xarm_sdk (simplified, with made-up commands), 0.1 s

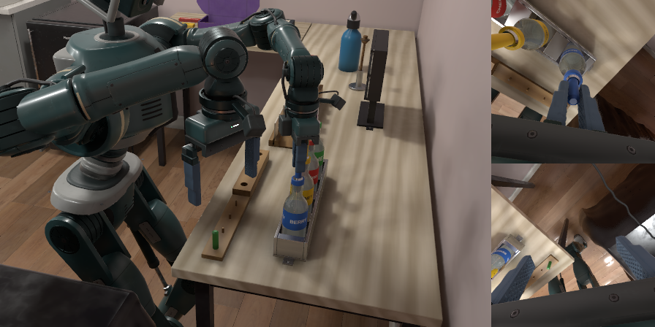R 399 -388 345, 1 0 -100, -50 -86 0, 110. L 474 -82 223, 2 -1 -100, 41 -91 1, 14. Base. Camera 604 -1051 773, -22 84 -49, 97 26 2
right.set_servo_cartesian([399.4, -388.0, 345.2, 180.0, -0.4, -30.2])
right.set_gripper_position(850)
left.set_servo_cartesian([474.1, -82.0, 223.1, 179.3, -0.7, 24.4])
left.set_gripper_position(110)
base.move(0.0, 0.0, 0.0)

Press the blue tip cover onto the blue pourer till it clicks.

right.set_servo_cartesian([402.2, -388.5, 344.1, 179.9, -0.2, -30.2])
left.set_servo_cartesian([474.3, -82.1, 210.1, 180.0, -0.2, 24.2])
left.set_gripper_position(0)
